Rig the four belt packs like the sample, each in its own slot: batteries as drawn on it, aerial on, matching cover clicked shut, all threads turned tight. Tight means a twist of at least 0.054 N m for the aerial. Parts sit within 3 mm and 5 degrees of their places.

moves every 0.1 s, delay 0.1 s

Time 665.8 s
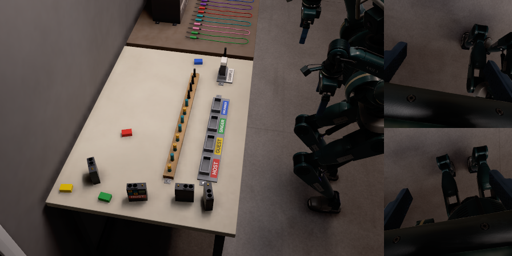C549 R617712566500600500521500598110e666676620 L616723477501600500522500598110e686687457

hold
R500498500 L500498500
R500492500e500492500 L500492500e500492500
R500485500e500484500 L500485500e500484500
R500478500e500478500 L500478500e500478500
R500473500e500478499 L500473500e499477501
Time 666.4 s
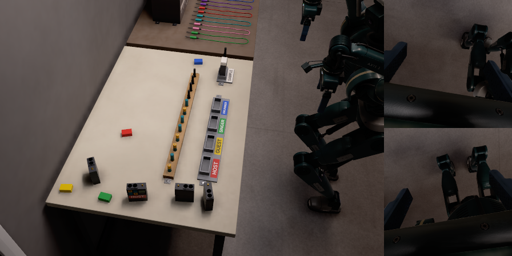C549 R617706566500600500521500598110e666671620 L616717477501600500522500598110e686682457

R500473500e500478498 L500473500e499476501
R500477500e500478499 L500477500e500478501
R500480500e500479500 L500480500e500479500
R500480500e500479501 L500480500e500479500
R500479500e500479500 L500479500e500479500
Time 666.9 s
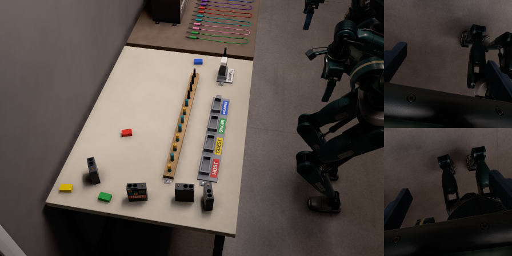C549 R617694566500600500521500598110e666659620 L616705477501600500522500598110e686670458

R500478500e500479500 L500478500e500479500
R500479500e500479500 L500479500e500479500
R500481500e500479501 L500481500e500480499
R500486500e500479503 L500486500e501481498
R500493500e500486502 L500493500e501488498
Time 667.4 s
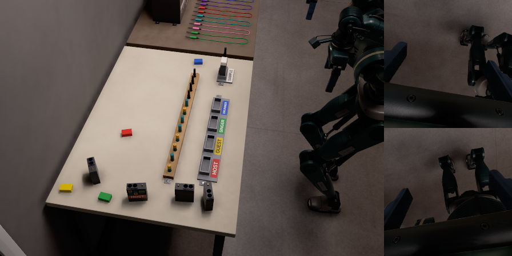C549 R617684566500600500521500598110e666648620 L616695477501600500522500598110e686660457

hold
R500500500
hold
hold
hold
hold
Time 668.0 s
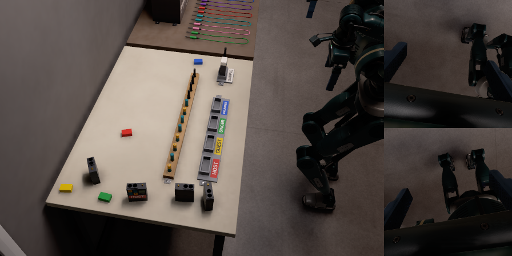C549 R617683566500600500521500598110e666647620 L616694477501600500522500598110e686659457

L499499499500500501500
L498499498500501503500
L497499497501501505500
L495500495501501506500
L493499494501502508500
L492498493502503510500
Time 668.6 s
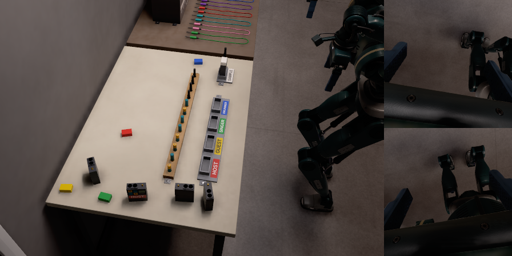C549 R617683566500600500521500598110e666647620 L614694475492600501524501597110e688661455

L491497492502503512500
L489496492502503513500
L487495492501504514500
L485493492501504516500
L484491492501505518500e505525484
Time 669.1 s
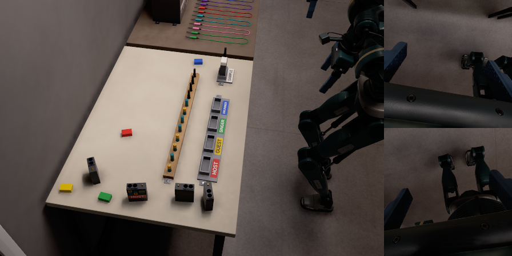C549 R617683566500600500521501598110e666647620 L608692471468595506529504595110e692670448

L483488493501505520500
L481485494501506522500
L480482496500507524500
L475479499499510526500
L469477504497513529500
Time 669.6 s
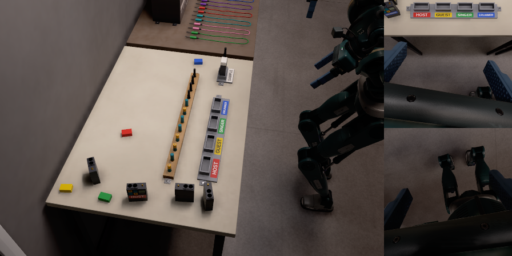C549 R617683566500600500521501598110e666647620 L598684469434574513537517591110e693684440

L466476510495515532500e490529488
L468472515493515533500e491527490
L473467520491515534500e487524492
L478462525490515536500e485526492
L484458530489515539500e484524494
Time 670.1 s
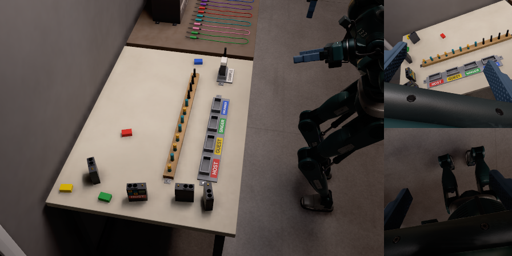C549 R617683566499600500521501598110e666647620 L583670476410534527541548577110e688696436

L492454534488515540500e482522495
L498456535487512541500e480519497
L494469529485507538500e481515498
L486491521483502533500e483513499
L482508518481500528500e485512499
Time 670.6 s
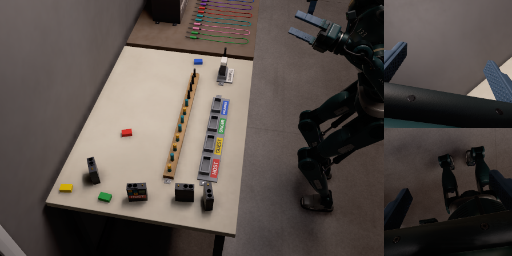C549 R617683566499600500521501598110e666647620 L578651493414476545503586551110e676708434

L485518523480501526500e486510500
L492522532479503526500e486508500
L499527539478505527500e486507500
L508522540476505531500e486505501
L517506529474502537500e488504501
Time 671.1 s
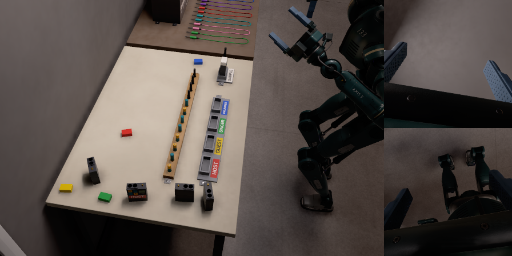C549 R617683566500600500521500598110e666647620 L575662509434458563459590517110e669712434

L522488517472497543500e490503501
L524482509471493546500e491501500
L523487508471492546500e492500501
L521497511471494544500e491500501
L520512519469498541500
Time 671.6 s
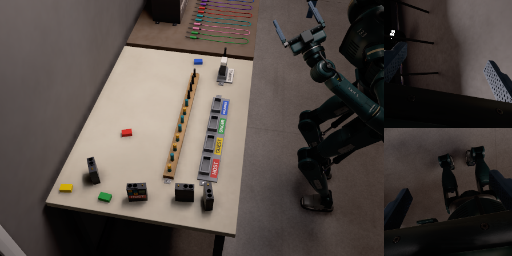C549 R617683566500600500521500598110e666647620 L587657516465455582408531477110e664713435

L520529528467503538500
L521546534466508535500
L520556532465511531500e482496505
L517562525464513529500e482495506
Re500498501 L512564515463513526500e485489505
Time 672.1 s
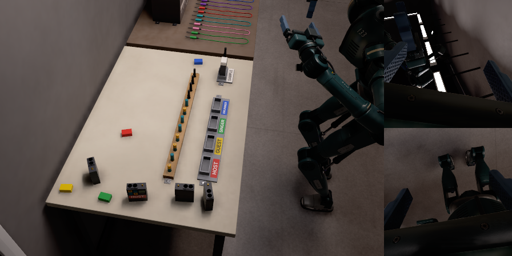C549 R617683566499600500521501598110e666647620 L597680531495500600409460496110e656711437

L508564505464513524500e487489506
L505567496461514524500e488487506
L501565487461514522500e487486507
L497554479465513517500e489487506
L495545474467512514500e491488505
